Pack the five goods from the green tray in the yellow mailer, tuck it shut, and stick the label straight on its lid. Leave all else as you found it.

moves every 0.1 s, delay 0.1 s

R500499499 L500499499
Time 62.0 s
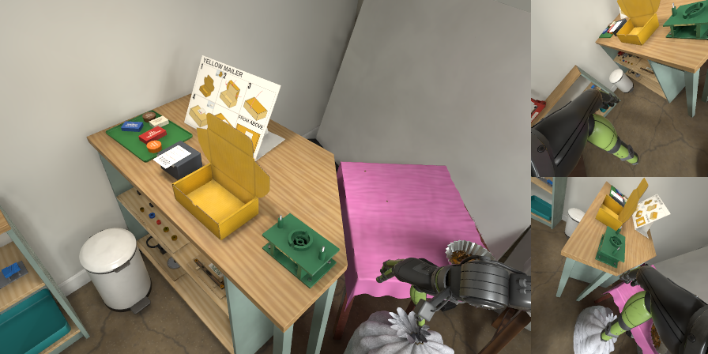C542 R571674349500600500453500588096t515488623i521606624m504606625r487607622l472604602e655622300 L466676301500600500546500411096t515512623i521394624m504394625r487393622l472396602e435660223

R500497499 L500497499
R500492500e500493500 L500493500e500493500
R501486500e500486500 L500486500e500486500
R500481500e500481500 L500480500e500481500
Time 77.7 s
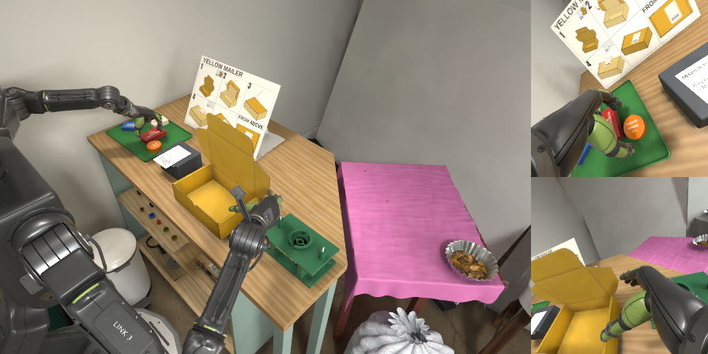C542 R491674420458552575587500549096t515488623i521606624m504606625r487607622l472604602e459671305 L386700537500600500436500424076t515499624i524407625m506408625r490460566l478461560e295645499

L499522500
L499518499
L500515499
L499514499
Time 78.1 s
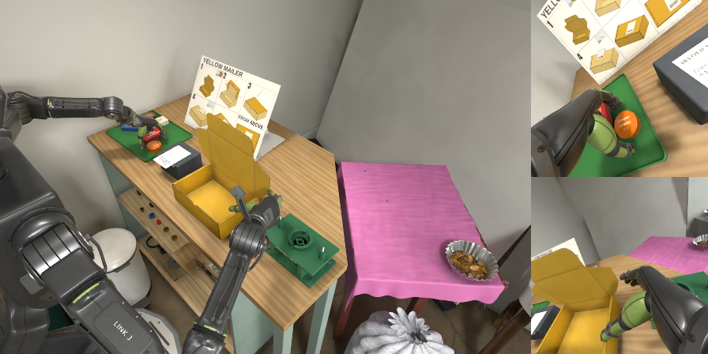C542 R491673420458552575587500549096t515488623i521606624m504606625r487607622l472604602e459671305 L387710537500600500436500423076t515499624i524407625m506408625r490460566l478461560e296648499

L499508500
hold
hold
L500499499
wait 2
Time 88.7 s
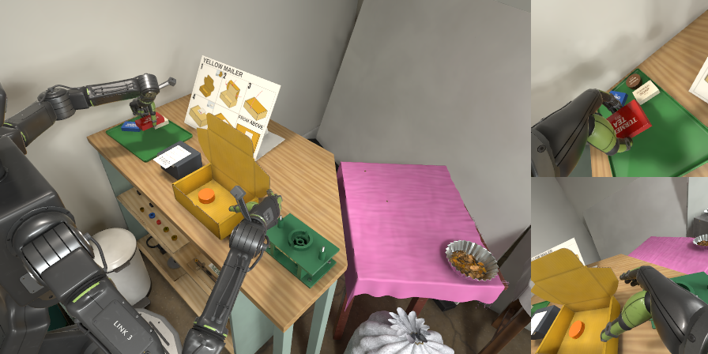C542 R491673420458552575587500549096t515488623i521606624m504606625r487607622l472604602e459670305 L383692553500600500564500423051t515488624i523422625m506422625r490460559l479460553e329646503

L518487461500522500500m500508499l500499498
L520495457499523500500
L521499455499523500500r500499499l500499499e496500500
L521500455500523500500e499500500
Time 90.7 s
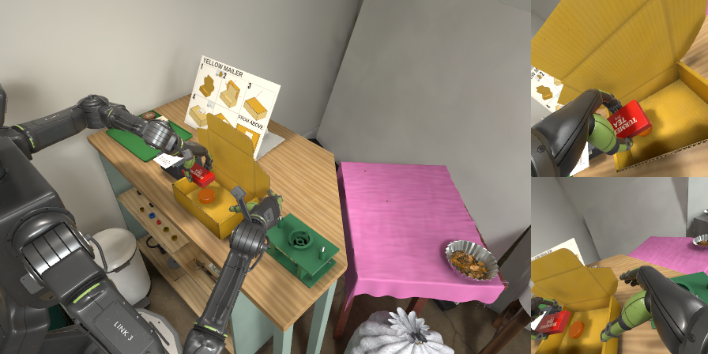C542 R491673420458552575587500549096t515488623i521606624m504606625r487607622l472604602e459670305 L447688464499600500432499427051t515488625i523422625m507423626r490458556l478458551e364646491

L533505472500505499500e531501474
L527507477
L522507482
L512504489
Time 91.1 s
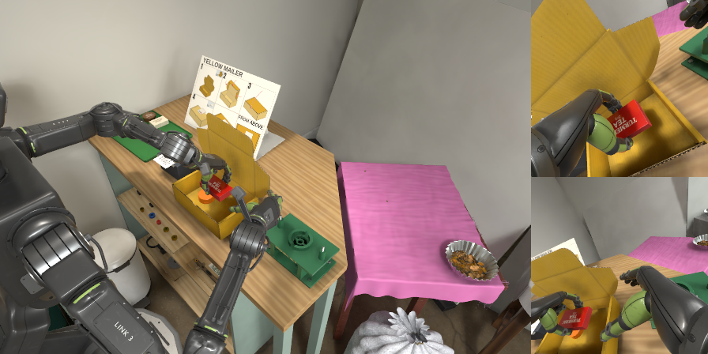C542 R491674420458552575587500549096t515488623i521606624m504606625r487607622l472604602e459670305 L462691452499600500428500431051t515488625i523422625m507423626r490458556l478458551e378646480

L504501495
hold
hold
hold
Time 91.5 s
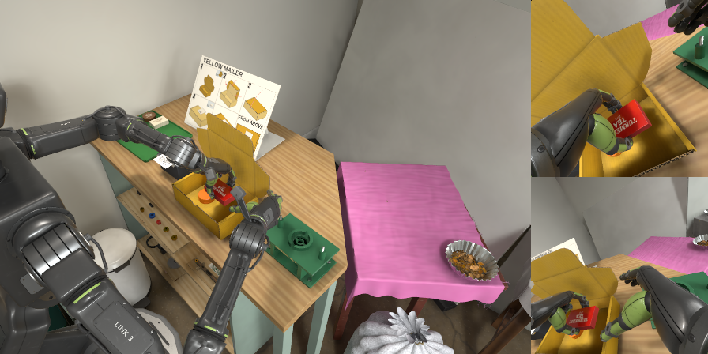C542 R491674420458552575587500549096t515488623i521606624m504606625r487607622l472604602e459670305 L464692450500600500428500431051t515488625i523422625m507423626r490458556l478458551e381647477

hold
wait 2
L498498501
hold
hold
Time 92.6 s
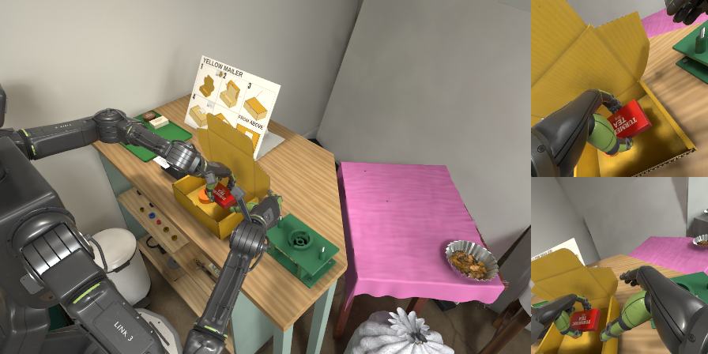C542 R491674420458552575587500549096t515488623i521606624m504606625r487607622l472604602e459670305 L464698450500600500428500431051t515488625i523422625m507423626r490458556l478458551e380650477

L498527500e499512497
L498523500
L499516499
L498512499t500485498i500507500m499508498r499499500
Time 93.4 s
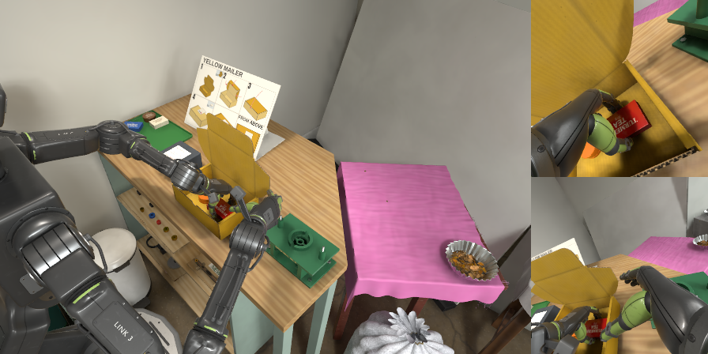C542 R491673420458552575587500549096t515488623i521606624m504606625r487607622l472604602e459670305 L464714450500600499428500431051t515489624i524423626m506423625r489457556l478458551e379658475

Lt500492499i500503499m500504499
L498501500t500499500i500499500m500500501
Lt500502500i500498500m500498500
Lt500504500i500496500m500496500
Lt500508500i500489500m500489499r500501502l500501501
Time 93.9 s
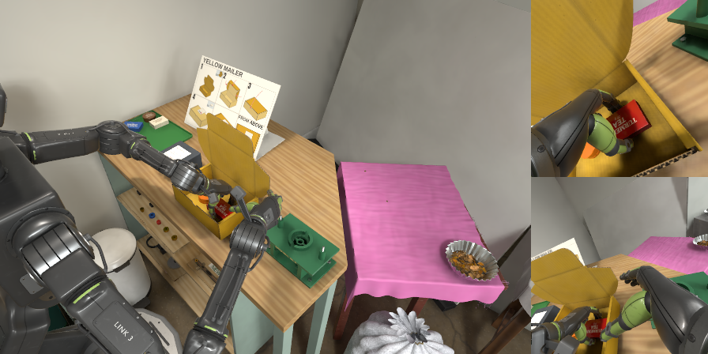C542 R491674420458552575587500549096t515488623i521606624m504606625r487607622l472604602e459670305 L464714450500600499428500431055t515491624i524421626m506421626r489457556l478458551e379659475

Lm500488500r500500504l501502505
Lt500501500i500494500m500489500r500501504l500501503
Li500499500r501503504l501502503
Lr501502504l501502503
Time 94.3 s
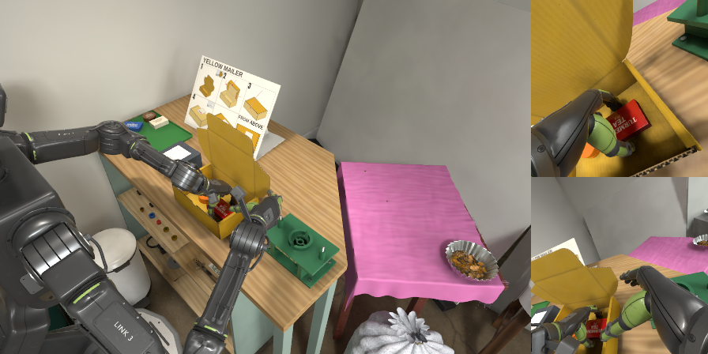C542 R491674420458552575587500549096t515488623i521606624m504606625r487607622l472604602e459670305 L464715450500600499428500431072t515496624i524411626m506409625r490458560l478460555e379659475

Li500501500r500502503l501501503
L498489500m501500500r500500502
L498473499m501501500r500500502l500500502
L497459498m500503500e504477504
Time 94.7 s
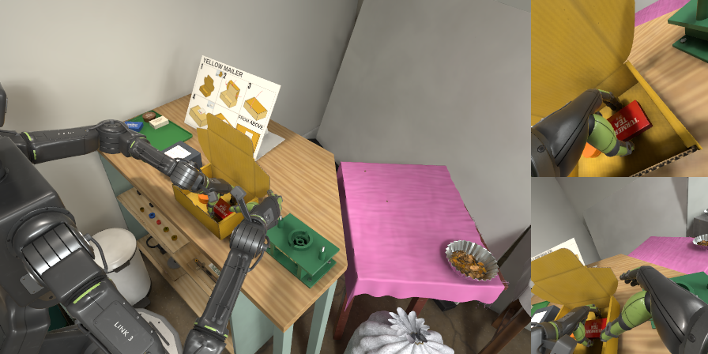C542 R491674420458552575587500549096t515488623i521606624m504606625r487607622l472604602e459670305 L464711450500600499428500431070t515495624i524412626m507407625r490460564l479461558e379658475

L496453498m500504500r500500502
L490455503500499500500
L480461512500498500500
L470471522500498500500
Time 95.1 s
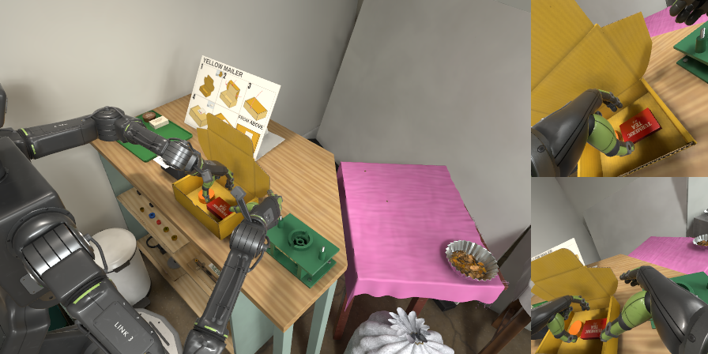C542 R491674420458551575587500549096t515488623i521606624m504606625r487607622l472604602e459670305 L461692451500600500428500430068t515495624i524412626m507411625r490460566l479461559e379648478

L463486530500497500500
L459495534500496500500e464499528
L458499535500495501500e462499526
L458500534500495501500e461499523
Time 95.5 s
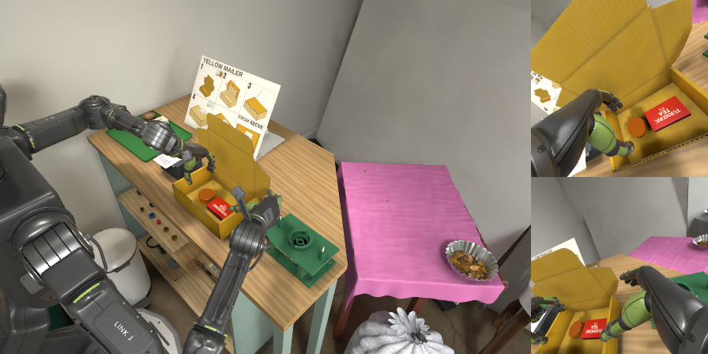C542 R491673420458552575587500549096t515488623i521606624m504606625r487607622l472604602e459670305 L444687464501600500432500426068t515495624i524412626m507412625r490460566l479461559e366646490

L458500533500496501500e458499521
L458499535500496500500e454498519
L460499536500495500500
L460500537500495501500
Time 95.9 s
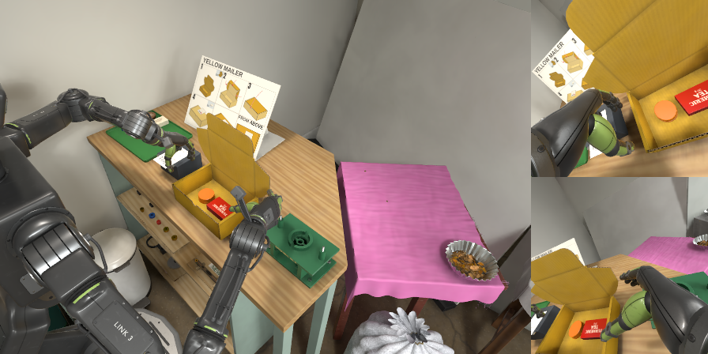C542 R491673420458552575587500549096t515488623i521606624m504606625r487607622l472604602e459670305 L426687479501600500437500422068t515495624i524412626m507412625r490460566l479461559e346645500

L462499538500494501500
L464499539500493500500
L465499541500493500500
L466499542500493500500e460494500
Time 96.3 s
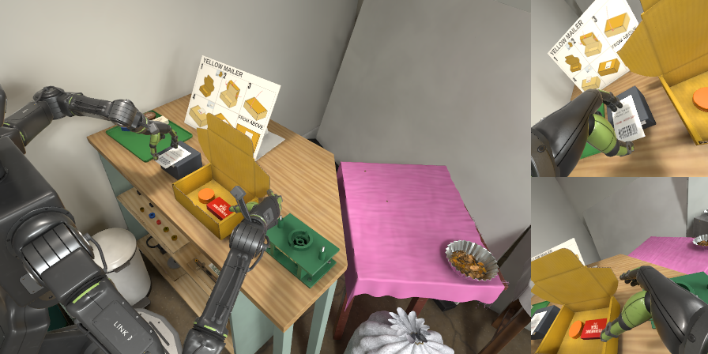C542 R491673420458552575587500549096t515488623i521606624m504606625r487607622l472604602e459670305 L410687496500600499445500416068t515495624i524412626m507412625r490460566l479461559e326645503

L468499543500492500500
L469499544500491500500
L470500544500491500500
L470499543501491500500
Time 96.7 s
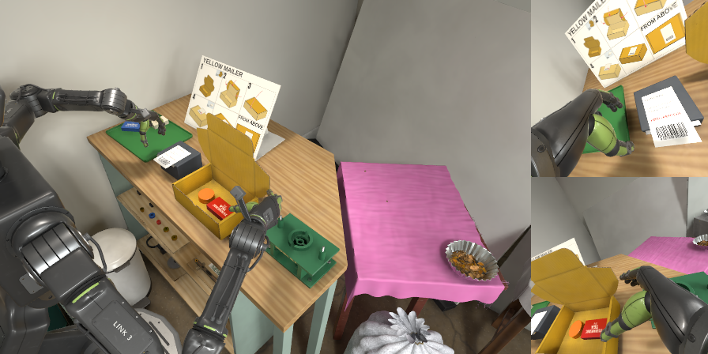C542 R491674420458552575587500549096t515488623i521606624m504606625r487607622l472604602e459670305 L396687516500600499456499410068t515495624i524412626m507412625r490460566l479461559e309644502

L470499543501491500500
L470499543500492500500e480495495
L469499543500492500500e482495495
L470499543501491500500e487497496
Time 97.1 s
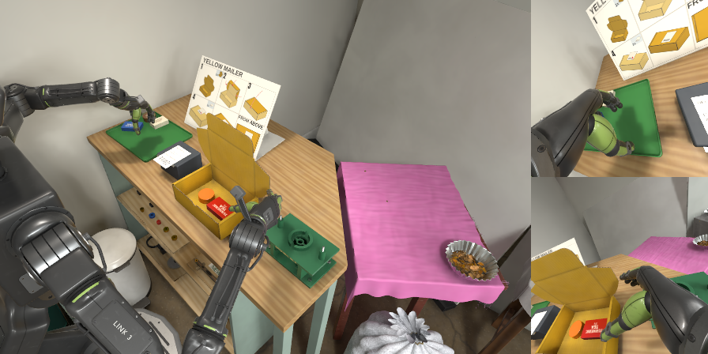C542 R491673420458552575587500549096t515488623i521606624m504606625r487607622l472604602e459670305 L383687536500600499468499405068t515495624i524412626m507412625r490460566l479461559e299643500

L470500542501491500500
L471501542500492500500
L472504540500493500500
L474507537501494500500
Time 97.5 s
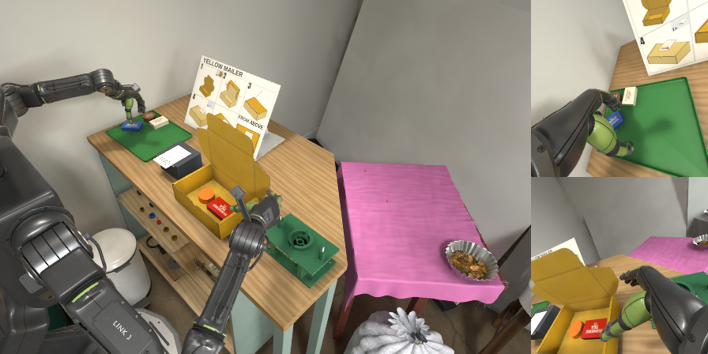C542 R491673420458552575587500549096t515488623i521606624m504606625r487607622l472604602e459670305 L370688555500600499481499402068t515495624i524412626m507412625r490460566l479461559e294642498

L475509535501495500500
L478509532501496500500
L480509528501496500500
L486506520500497500500
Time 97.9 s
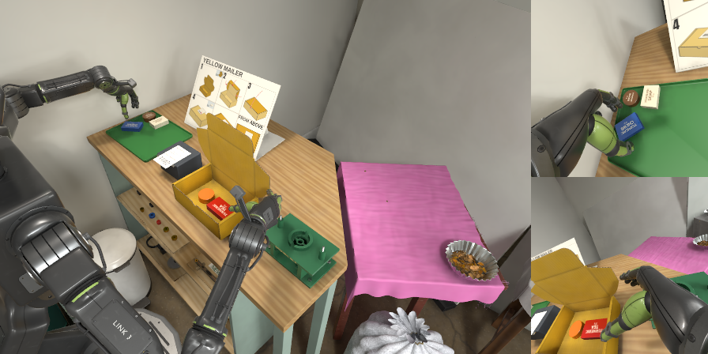C542 R490673420458552575587500549096t515488623i521606624m504606625r487607622l472604602e459670305 L359693570500600499488499401068t515495624i524412626m507412625r490460566l479461559e294643498

L493502510
L498500502501499500500
hold
hold
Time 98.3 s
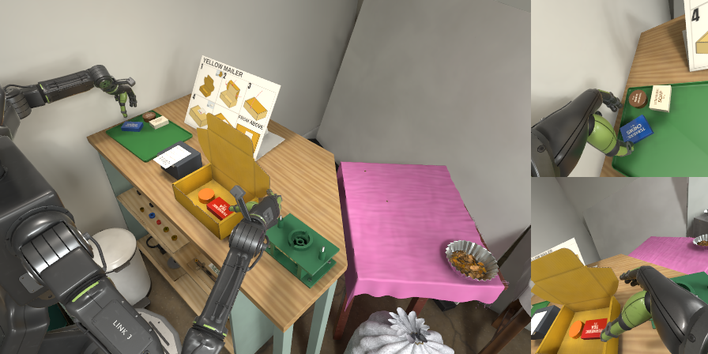C542 R491673420458552575587500549096t515488623i521606624m504606625r487607622l472604602e459670305 L356694574500600499490499400068t515495624i524412626m507412625r490460566l479461559e295644499

L499499499
hold
L499506499
L499518499e499502499
L498525499
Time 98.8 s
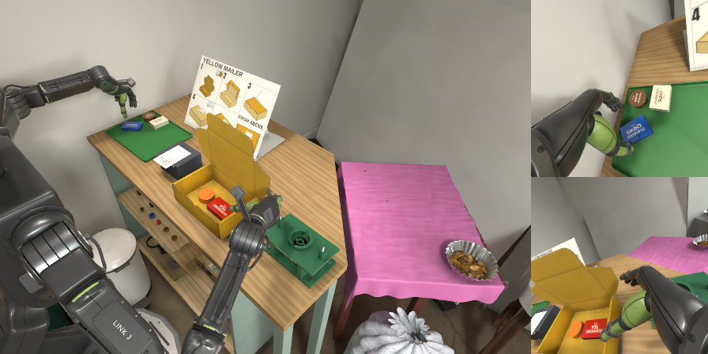C542 R491673420458552575587500549096t515488623i521606624m504606625r487607622l472604602e459670305 L356695574500600500491500400068t515495624i524412626m507412625r490460566l479461559e295644499

L498525500
L499524499
L499519499
L499516500
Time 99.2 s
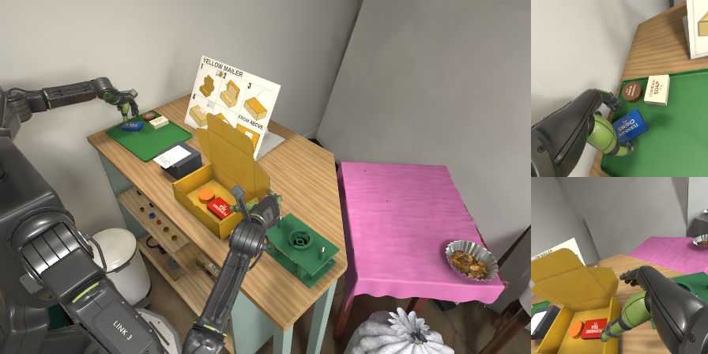C542 R490673420458552575587500549096t515488623i521606624m504606625r487607622l472604602e459670305 L356707574500600499490499400068t515495624i524412626m507412625r490460566l479461559e296647499

L499515499
L500510499
L500505499
hold
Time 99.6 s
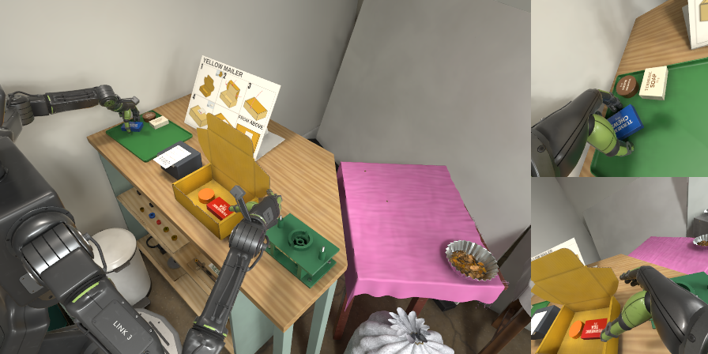C542 R491673420458552575587500549096t515488623i521606624m504606625r487607622l472604602e459670305 L356714574500600500490500400068t515495624i524412626m507412625r490460566l479461559e296649499

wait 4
L500498499
hold
hold
hold
Lt500488500i500511500m500512500
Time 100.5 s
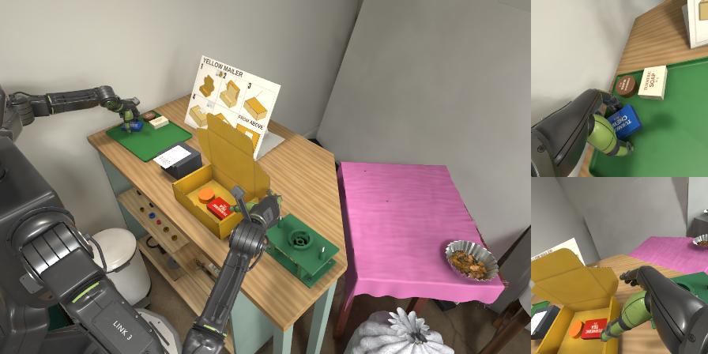C542 R491673420458552575587500549096t515488623i521606624m504606625r487607622l472604602e459671305 L356714574500600500490500400068t515495624i524412626m507412625r490460566l479461559e296650499

hold
Lt500489500i500510500m500512500
Lt500491500i500506500m500505500
Lt500501500i500501500m500501500
Lt501495499i499503499m499503499r500499499
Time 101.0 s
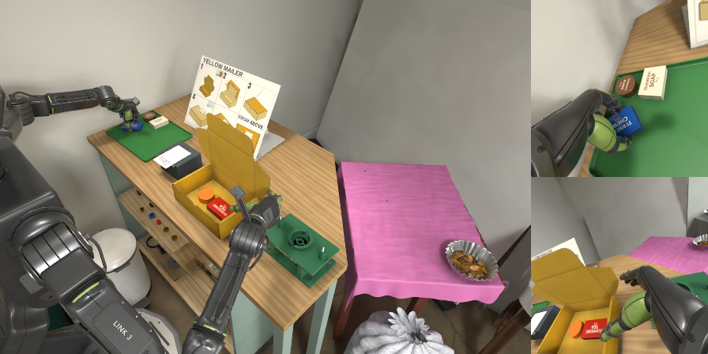C542 R491673420458552575587500549096t515488623i521606624m504606625r487607622l472604602e459671305 L356714574500600500490500400047t515485625i524423626m507423626r490460566l479461559e296650499

Lt501489498i499506499m499505498r500500497l501499498
Lt501485498i499507499m500506498
L500492499r500500497l501499497
L500478499t501485498i500508499m500508499r500500497
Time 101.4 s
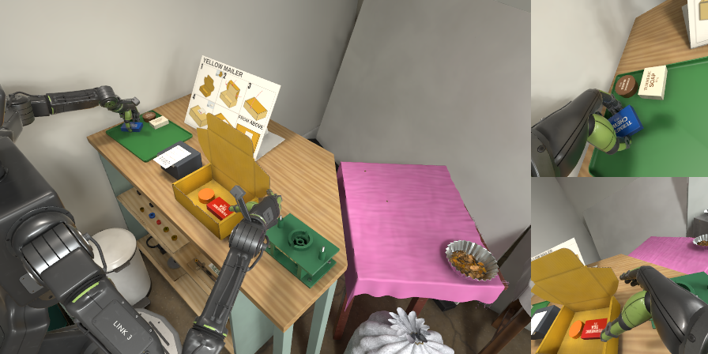C542 R490673420458552575587500549096t515488623i521606624m504606625r487607622l472604602e459671305 L356714574500600500490500400046t515484624i524424625m506424625r490460564l479460557e296650499

L500465499500501500500r500500497l500500498
L500458497500503500500r500500497l500500498
L504457491500505500500
L512458481500507500500i499508499r500500497l500499498e495486500
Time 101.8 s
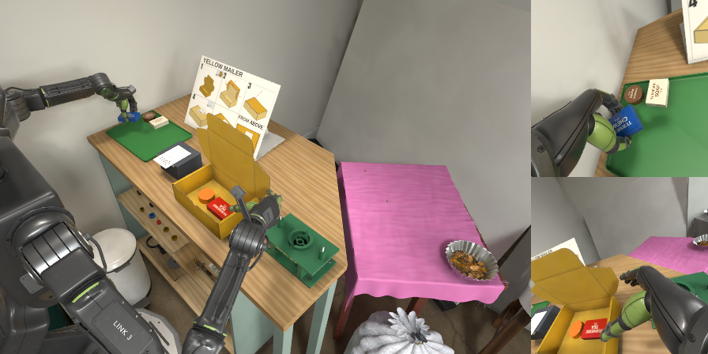C542 R490673420458552575587500549096t515488623i521606624m504606625r487607622l472604602e459671305 L356699573500600500487500401045t515484624i524424625m507424626r491460560l479460554e294646498

L519468470500508500500e493488498
L526482461500508500500r499499498l500499498
L529493456499508500500
L530497454499508500500
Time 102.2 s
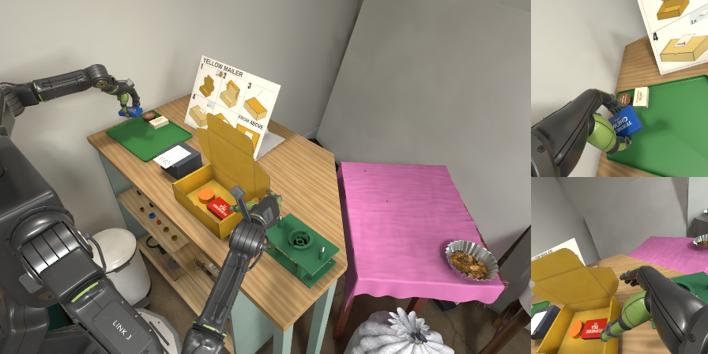C542 R490673420458552575587500549096t515488623i521606624m504606625r487607622l472604602e459670305 L366688559500600500476500403045t515484624i524424626m507424626r490460557l479459552e292641498

L530498454500507500500r500499499l500499499
L530499454500507500500
L531499454500508500500e514501505
L530500455499508500500r500498499e517498506
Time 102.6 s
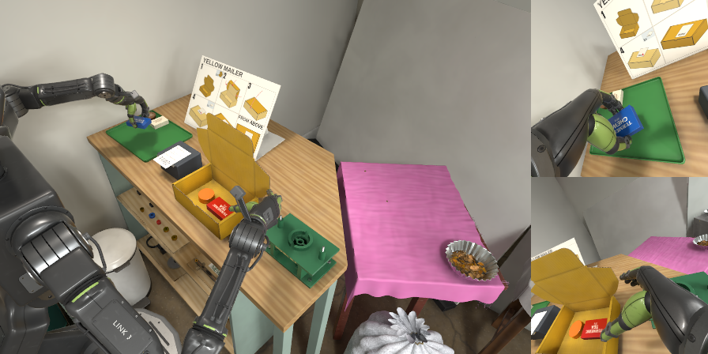C542 R491674420458552575587500549096t515488623i521606624m504606625r487607622l472604602e459670305 L380687539500600500465500406045t515484624i524424626m507424626r490459556l478458551e294643498

L530499454499508500500
L529498455500508500500
L530498455500508500500
L530500455499508500500
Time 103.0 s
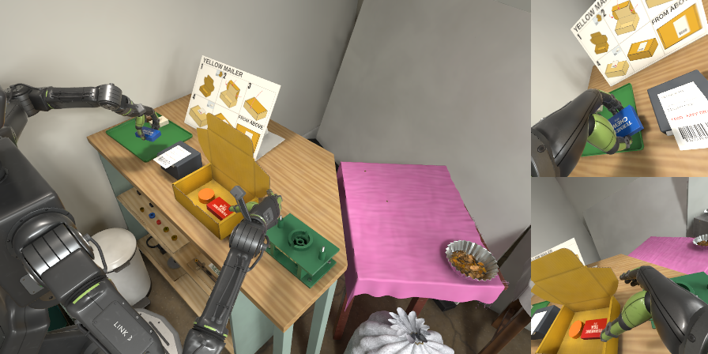C542 R491673420458552575587500549096t515488623i521606624m504606625r487607622l472604602e459671305 L393687519500600500454500411045t515484624i524424626m507424626r490457556l478458551e302643501

L530500454499508500500
L530499455500508500500
L532499457500508500500e541502501
L534500458499508500500e543500499
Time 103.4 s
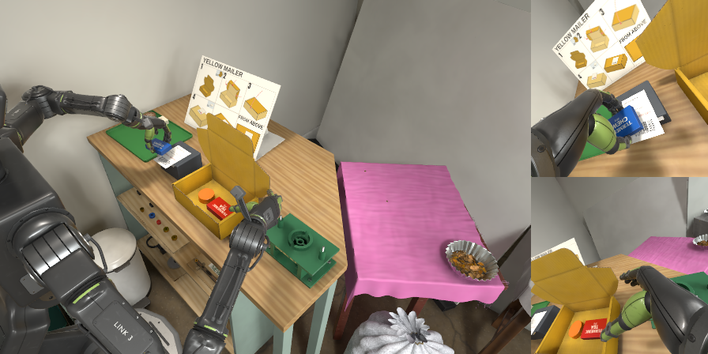C542 R491674420458552575587500549096t515488623i521606624m504606625r487607622l472604602e459671305 L407687499500600500443500418045t515484624i524424626m507424626r490457556l478458551e317645503

L536500460499507499500e545501496
L538500463500507499500e546503493
L540500465500508500500e547501490
L542501467500507500500
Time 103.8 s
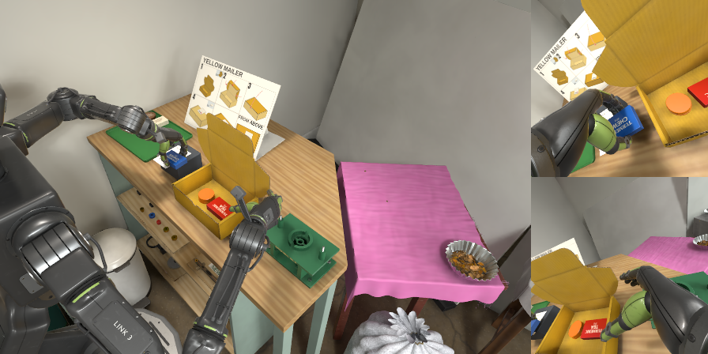C542 R491674420458552575587500549096t515488623i521606624m504606625r487607622l472604602e459670305 L425688482500600500434500425045t515484624i524424626m507424626r490457556l478458551e337646502

L541502470500506499500
L538504472500505499500
L533506477500503499500
L528507480
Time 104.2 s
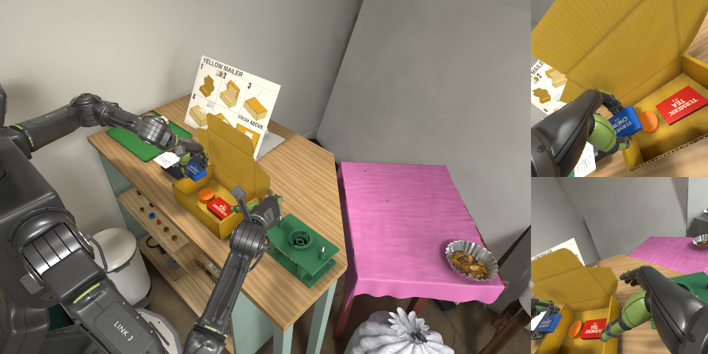C542 R491674420458552575587500549096t515488623i521606624m504606625r487607622l472604602e459670305 L443690469499600500428499431045t515484624i524424626m507424626r490457556l478458551e357647495

L519506486t500485498m500508498e520502487
L509503493e511498493
L502500498e503499498
hold
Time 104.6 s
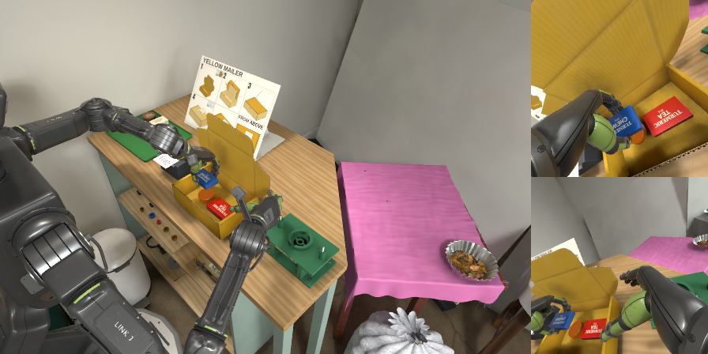C542 R491674420458552575587500549096t515488623i521606624m504606625r487607622l472604602e459670305 L451692464500600500428500431045t514484624i524424626m507424626r490457556l478458551e366648489

hold
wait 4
L498499500
hold
L498499500
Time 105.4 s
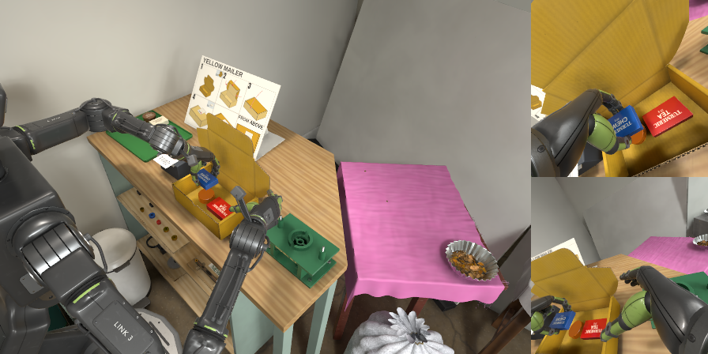C542 R491674420458552575587500549096t515488623i521606624m504606625r487607622l472604602e459670305 L450692464500600500428500431045t514484624i524424626m507424626r490457556l478458551e366648489

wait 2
L499514501
L499528503
L499531503
L499526501
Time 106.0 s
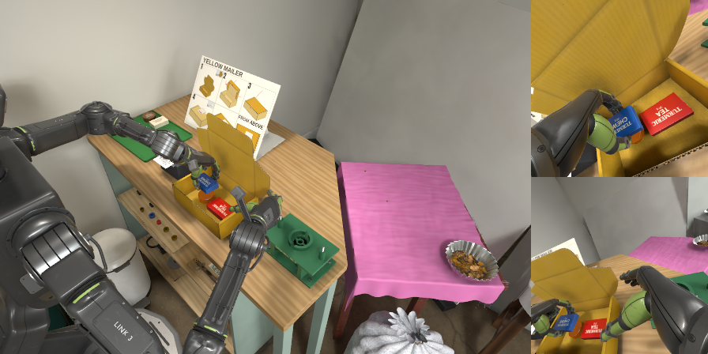C542 R491674420458552575587500549096t515488623i521606624m504606625r487607622l472604602e459670305 L450699465500600500428500431045t514484624i524424626m507424626r490457556l478458551e366652489

L498521499500500500500
L499514499
L499508499
hold
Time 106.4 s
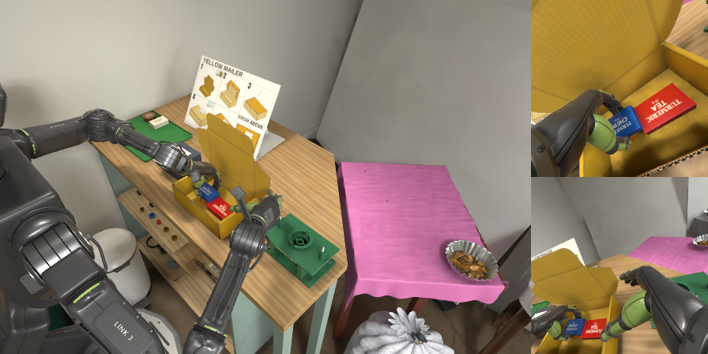C542 R491674420458552575587500549096t515488623i521606624m504606625r487607622l472604602e459670305 L450709465500600500428500431045t514485624i524425626m507424625r490457556l478458551e365657488

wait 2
L498502500t501492499i500503499m500504499
Lt500499500i500499500m500500501
Lt500502500i500498500m500498500
Lt500504500i500496500m500496500
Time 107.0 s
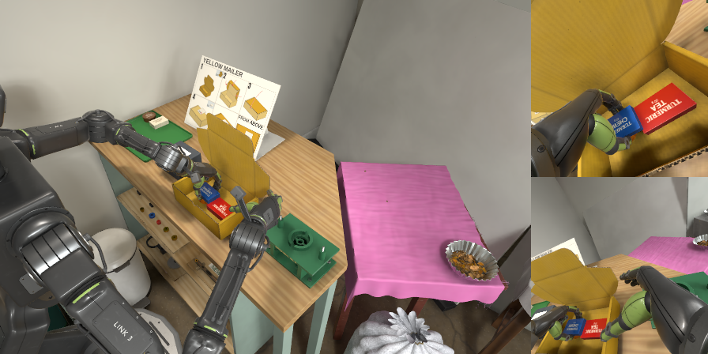C542 R491674420458552575587500549096t515488623i521606624m504606625r487607622l472604602e459670305 L451709465500600500428500431047t514485624i524424625m507424626r490457556l478458551e365657488

Lt500510500i500489500m500489499r500501502l500501501
Lt501509500m500489500r500503503l501502505
Lt501505500m499493500r500502506l500501503
Lt501500500r500501504l501502503
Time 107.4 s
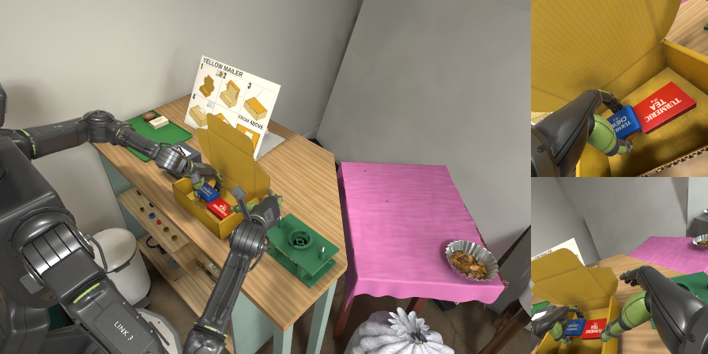C542 R491674420458552575587500549096t515488623i521606624m504606625r487607622l472604602e459670305 L450710465500600500428500431065t514494624i524414626m507414625r490459558l478459553e365658488

Ll501502503
Lr500500502
L498489500r500500502l500500502e503491501
L497471498r500500502l500500502
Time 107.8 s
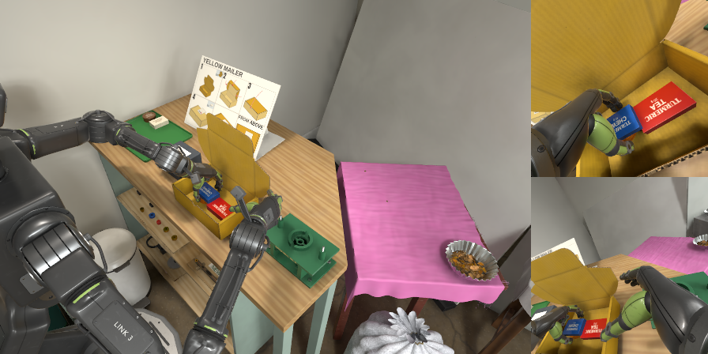C542 R491674420458552575587500549096t515488623i521606624m504606625r487607622l472604602e459670305 L450710465500600500428500431067t515494624i524412625m506412626r490460562l479462557e365658488

L494458500r500500502
L489454504500499500500r500500502
L479461512500497500500r500500502l500499501
L467476523501496500500e473485518
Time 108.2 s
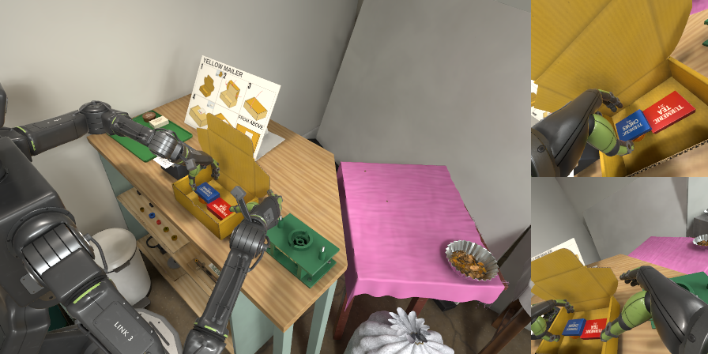C542 R491674420458552575587500549096t515488623i521606624m504606625r487607622l472604602e459670305 L448694465500600500428500430067t515494624i524412625m506412626r490460565l479462559e364649491

L459488532501495501500
L456496535500495501500
L456499536500495501500
L457499535501494500500
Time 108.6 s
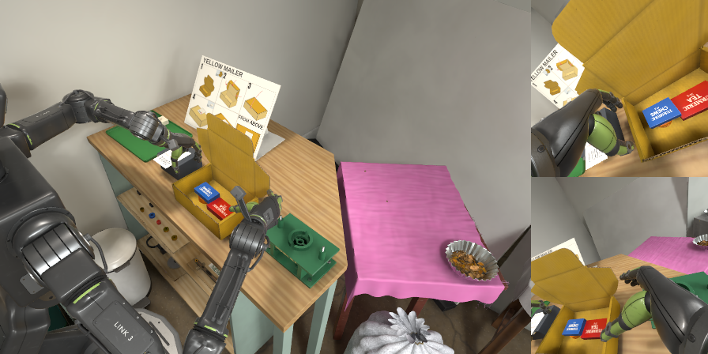C542 R491673420458552575587500549096t515488623i521606624m504606625r487607622l472604602e459670305 L432687478500600501433500425067t515494624i524412625m506412626r490460566l479461560e348646499

L457499535501494500500e452495510
L458500536501494501500
L461499539501493501500
L463499542501492501500
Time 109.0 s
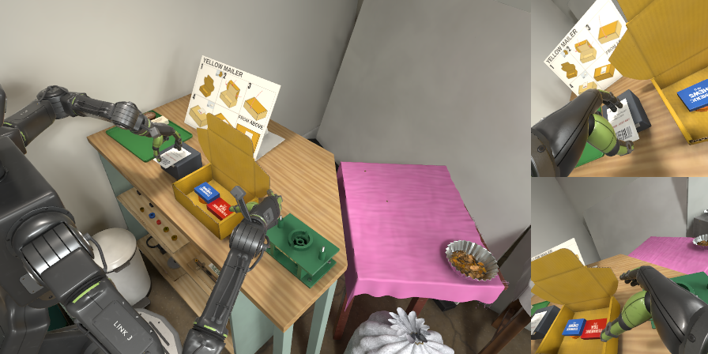C542 R491673420458552575587500549096t515488623i521606624m504606625r487607622l472604602e459670305 L413687494500600502440501420067t515494624i524412625m506412626r490460566l479461560e326645503

L467499545501491501500
L471499547501490500500
L475499549502490500500e478496497
L478500550502489501500e485495498
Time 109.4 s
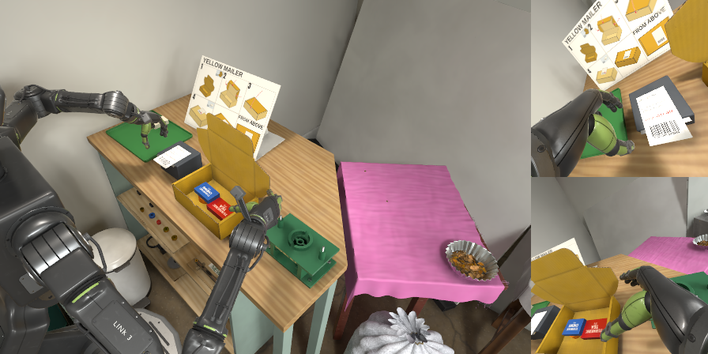C542 R491673420458552575587500549096t515488623i521606624m504606625r487607622l472604602e459670305 L398687514498600503452502412067t515494624i524412625m506412626r490460566l479461560e310644503

L480499551502488501500e491496499
L480499551502489500500
L480499550502489500500
L480498551502488500500
